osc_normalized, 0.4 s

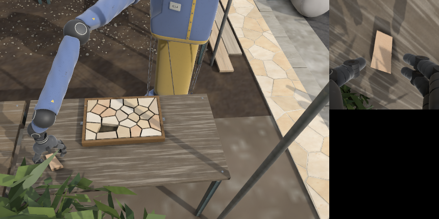R 995 -565 72, 0 1 -100, -75 67 1, 72, tips 0 -48 176, 15 47 178, -15 47 178. Base. Camera 1591 -15 1369, -62 -1 -79, -12 99 9

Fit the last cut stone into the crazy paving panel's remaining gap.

[0.026, -0.012, -0.084, -0.002, 0.012, 0.040, 0.05, 0.000, 0.000, 0.000, 0.000, 0.000, 0.000, 0.000, 0.000, 0.000, 0.000, 0.000, 0.000]
